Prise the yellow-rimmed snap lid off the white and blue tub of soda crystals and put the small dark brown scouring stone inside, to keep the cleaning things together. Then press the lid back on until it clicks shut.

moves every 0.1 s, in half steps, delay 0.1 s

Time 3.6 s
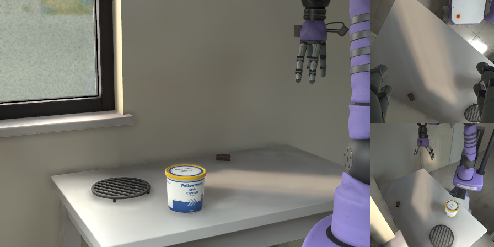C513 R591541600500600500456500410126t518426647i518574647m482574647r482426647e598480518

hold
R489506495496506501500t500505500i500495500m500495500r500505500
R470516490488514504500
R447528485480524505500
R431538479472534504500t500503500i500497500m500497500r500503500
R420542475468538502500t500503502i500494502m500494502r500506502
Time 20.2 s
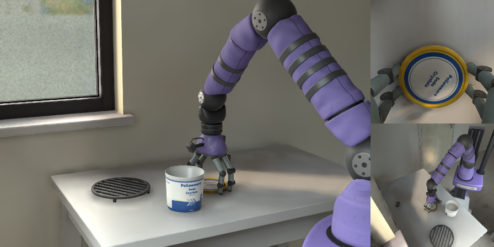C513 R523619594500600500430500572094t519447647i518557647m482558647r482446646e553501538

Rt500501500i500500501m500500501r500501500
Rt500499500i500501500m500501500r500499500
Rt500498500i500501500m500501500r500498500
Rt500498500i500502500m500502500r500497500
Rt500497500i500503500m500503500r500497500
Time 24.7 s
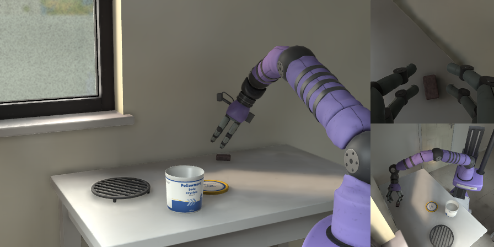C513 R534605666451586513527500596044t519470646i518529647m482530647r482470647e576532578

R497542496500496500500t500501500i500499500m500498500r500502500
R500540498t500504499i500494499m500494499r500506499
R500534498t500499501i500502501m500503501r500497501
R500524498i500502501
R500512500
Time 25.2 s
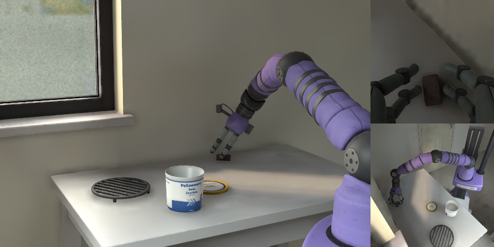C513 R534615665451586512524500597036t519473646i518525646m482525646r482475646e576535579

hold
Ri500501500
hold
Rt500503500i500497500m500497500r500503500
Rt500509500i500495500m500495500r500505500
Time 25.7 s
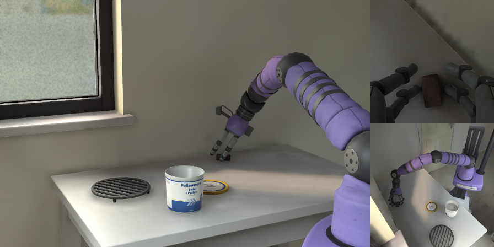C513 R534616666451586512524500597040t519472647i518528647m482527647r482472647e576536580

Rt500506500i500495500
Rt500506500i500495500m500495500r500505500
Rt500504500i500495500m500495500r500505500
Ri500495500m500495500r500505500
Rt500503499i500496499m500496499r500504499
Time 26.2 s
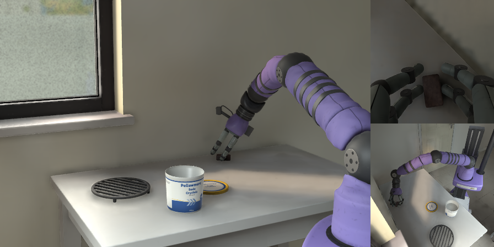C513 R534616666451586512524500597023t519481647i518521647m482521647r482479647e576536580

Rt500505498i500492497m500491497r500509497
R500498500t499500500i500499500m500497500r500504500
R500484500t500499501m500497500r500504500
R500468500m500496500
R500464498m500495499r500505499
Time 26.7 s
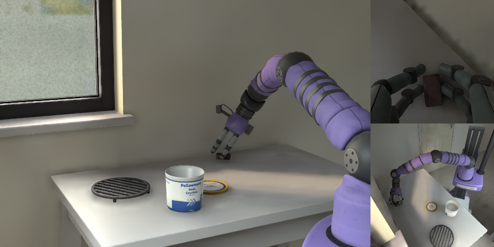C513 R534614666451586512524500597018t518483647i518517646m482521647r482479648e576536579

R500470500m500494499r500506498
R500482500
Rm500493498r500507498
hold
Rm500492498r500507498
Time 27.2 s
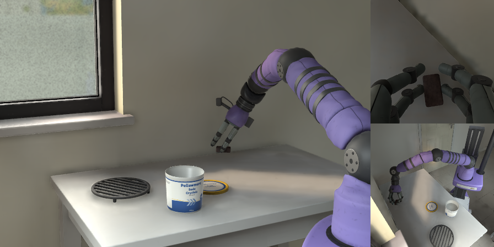C513 R534609665451586512524500597019t519483647i518517647m482521648r482480647e576533578

R500496498m500492498r500508498
R493486481m500492497
R486476459m500491497r500509497
R479470434e479424450
R474468415m500491497r500510497
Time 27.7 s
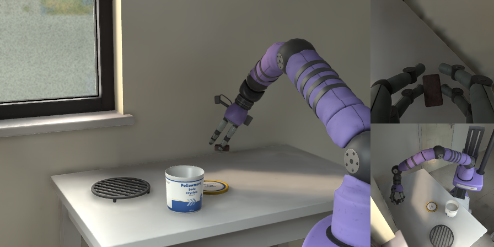C513 R532605659451586512525500597019t519483647i518517647m482520647r482480647e575527575

R469468405m500490497
R469470403r500511496
R468472401500500498500m500489496
R468472401
R468474401r500512496
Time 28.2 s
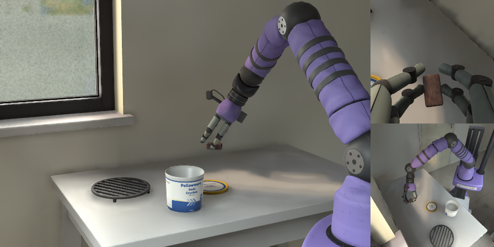C513 R523597633451586513525499597019t519483647i518517647m482520647r482480647e571505556

R468476401498502500500m500488496
R466476402
R466476402r500513496
R468478401r500513495
R468478401m500487495r500514495
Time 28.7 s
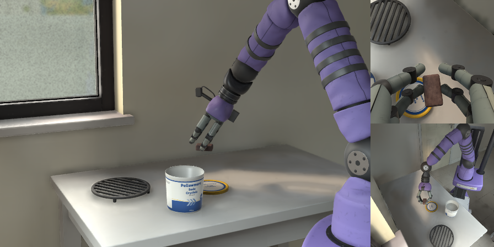C513 R514591606451586513526500597019t519483647i518517647m482520647r482480647e572491537

R466480402
R466482402500502500500m500486495r500514495
R468484399r500515495
R468486399
R469492403m500485495
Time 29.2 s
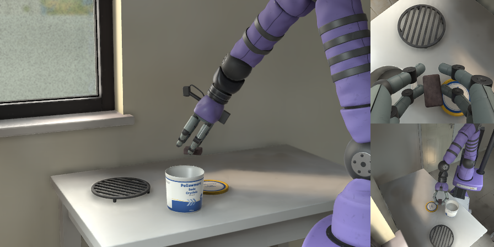C513 R506586581451586514527500596019t519483647i518517647m482520647r482480647e577483519

R470500409r500516495
R476508431
R486514457m500484495r500516494
R493512481r500517494
hold
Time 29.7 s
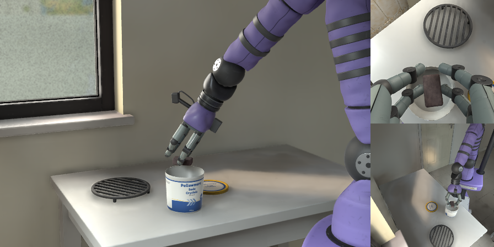C513 R499587560452586514527500596019t519483647i518517647m482520647r482480647e579480510

Rm500483494
R500498500500502500500
Rm500482494r500518494
Rr500518493
hold
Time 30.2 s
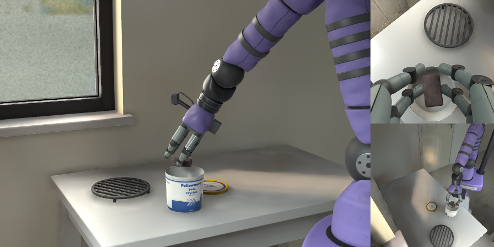C513 R499588559452586514528500596019t519483647i518517647m482520647r482480647e579480510

R502502500m500482493r500519493
R502514502m500481493
R500526502
R500532502
R500530500m500480493r500520492
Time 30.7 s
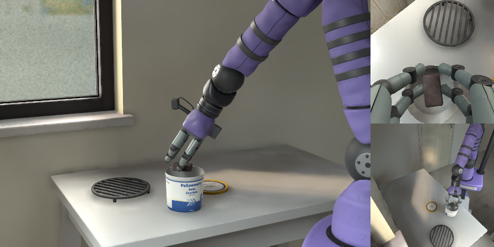C513 R499592560452586514528500596019t519483647i518517647m482520647r482481647e577481511

R500526500
R500518500m500480492
R502508500r500521492
R502502500m500479492
Rt500499500
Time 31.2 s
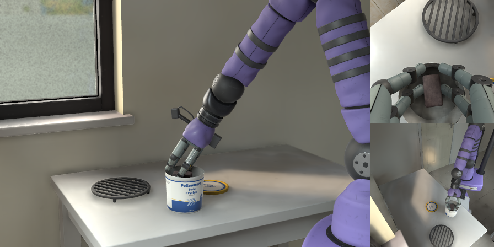C513 R499597560452586514528500596018t519483647i518517647m482519647r482481647e575482515

hold
Rt500496500i500503500m500481492r500519492
Rt500490500i500508500m500487493r500513493
Rt500486500i500510500m500491494r500510494
Rt500486499m500492494r500508494
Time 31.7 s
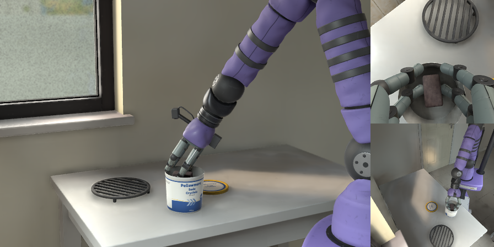C513 R499597560452586514528500596027t519478646i518521647m482519646r482480646e575482515

Ri500506500m500494495r500507495
Rt500494500m500495497r500506496
Rt500497500i500500501m500496499r500504499
Rt500505500i500492499m500495501r500505501
Rt500511499i500486497m500490499r500509499
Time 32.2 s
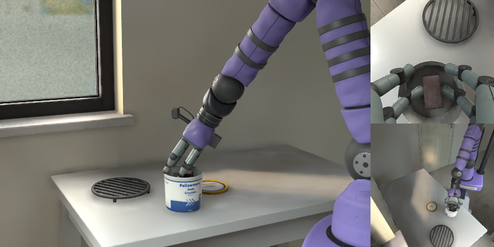C513 R499597560452586514528500596044t519466646i518526646m482521643r482480643e575482515

Rt500513498i500484495m500487497r500513497
Rt500503501i500508501m500508502r500492502
Rm500510502r500490502
Rt500497502m500511502r500488502
Rm500508501r500489501
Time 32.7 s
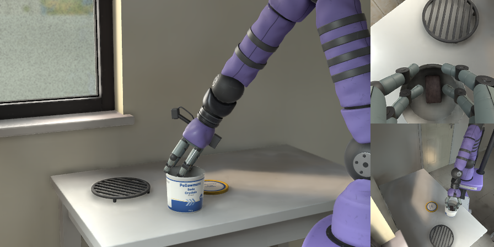C513 R499597560452586514528500596034t519473646i518523645m482524646r482477646e575482515

Ri500505501m500508501r500489501
R500498500t500499500i500505501m500510501r500488501
R498480498t500493500i500511501m500517500r500481500
R498462498t500488499i500513500m500524499r500474499
R500454500500500500500t500484500i500515500m500519499
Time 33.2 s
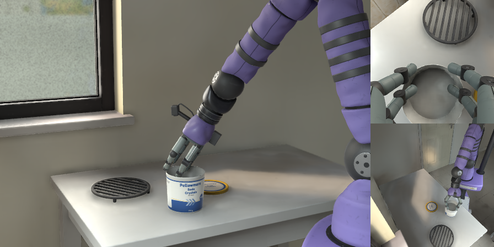C513 R499595560452587514528500596045t519470647i518531647m482532647r482468647e575482514

R502458500t500483500i500516500m500514500r500486500
R500474500t500482500i500517500m500512500r500489500
R500490500t500482499i500518499m500514500r500487500
Ri500513499r500490500
Rt500493500
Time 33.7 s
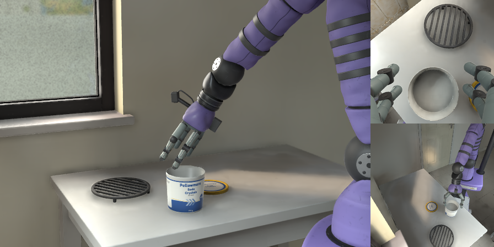C513 R499586560452587514528500596101t519441647i518558647m482559647r482441646e579480509

hold
hold
hold
R508490513503490494500
R516482526506480487500
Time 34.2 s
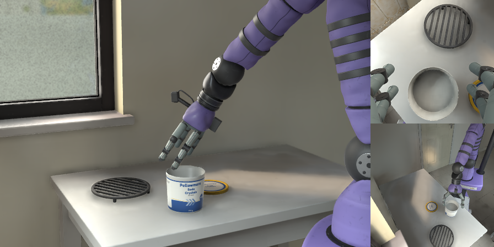C513 R499586560452587514527499596110t519437647i518562646m482563647r482437646e579480509

R521484534508474483500
R523490535509472481500
R523496537507472481500
R525500537507472481500
R523502537507470481500
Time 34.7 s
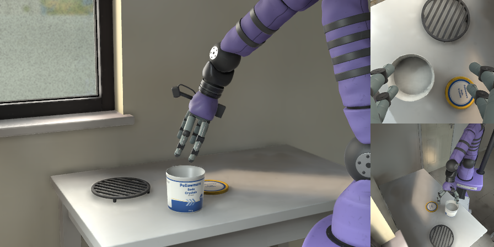C513 R505583568463592510503490599110t519437647i518562646m482563647r482437646e578481512

R523504535506470481500
R523506537504470481500
R523510537504470483500
R523514535504470483500
R523516535502470484500
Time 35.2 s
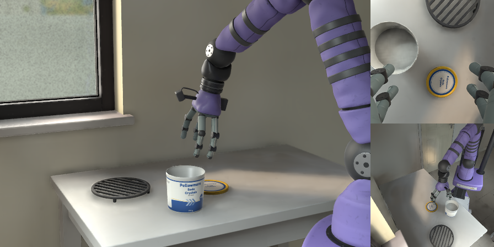C513 R512585578477597506473487595110t519437647i518562646m482563647r482437646e572484518

R523520537502468484500
R521526537500468484500
R521536536500470484500
R523546535500470484500
R520562532498474486500
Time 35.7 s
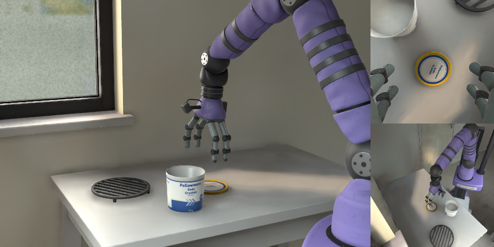C513 R519593589493600502442494581110t519437647i518562646m482563647r482437646e566489527

R516572526498478488500
R510566517499486492500
R505550507500494498500
R502526502500498500500
hold
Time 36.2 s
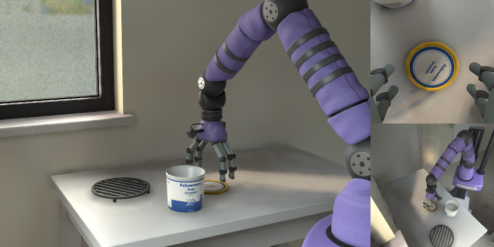C513 R522610594500600500430500572110t519437647i518562646m482563647r482437646e559497538

hold
R500500500
R500502500
R500516500
R500530500
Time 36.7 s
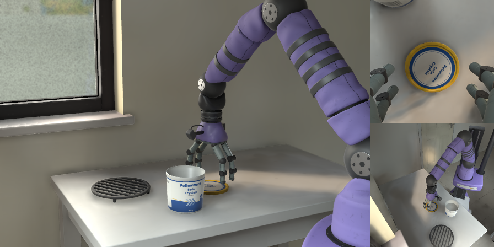C513 R522610594500600500430500572110t519437647i518562646m482563647r482437646e558498538

R500536500
R500530500
R502524500
R500516500
R500508500
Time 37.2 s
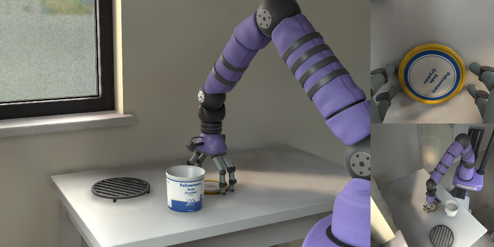C513 R523618594500600500430500572110t519437647i518562646m482563647r482437646e556501541

hold
hold
Rt500506499i500494500m500495500r500506500
Rt500506500
Ri500494500m500494500
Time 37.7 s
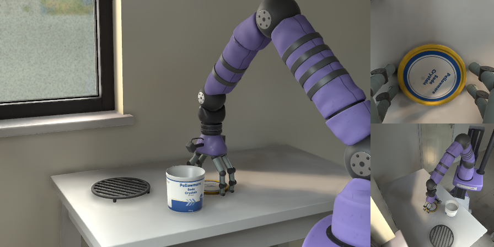C513 R522619594500600500430500572105t519440647i518560646m482561646r482438646e556501541

Rt500502500i500494500m500494500r500507500
Ri500493500m500494500
Rt500502500i500493501m500493501r500507501
Rt500498500i500498501m500493501r500502501
Rm500493501
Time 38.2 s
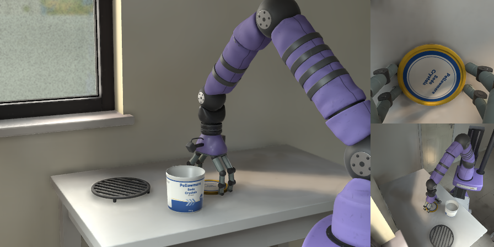C513 R522619594500600500430500572098t519442646i518556646m482556646r482443646e556501541

Rt500502501i500495501m500496501r500505501
Rt500507501i500489501m500491501r500511501
Rt500510501i500486501m500487501r500515501
Rt500508500
R500500498
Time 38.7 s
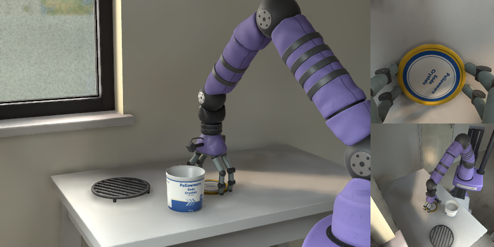C513 R522619594500600500430500572096t519443647i518555647m482554647r482443646e556501541

R500492498
R500478500
R500466500
R500472500
R500488500
